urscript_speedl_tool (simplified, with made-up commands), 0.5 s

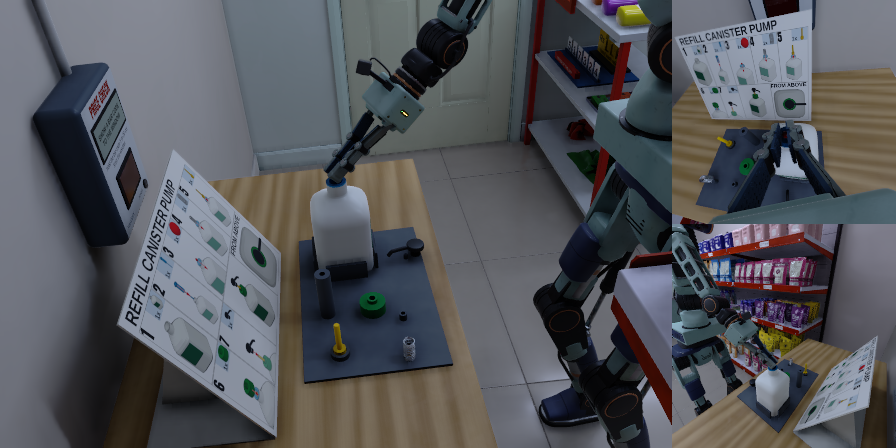R -56 583 941, -71 66 -26, -35 0 94, 10. Camera 804, -6 60 80, 100 10 0

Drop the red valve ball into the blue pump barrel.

speedl(in_tool([-0.003, 0.001, 0.002, 0.00, 0.00, 0.00]), a=5)
rq_move(208)
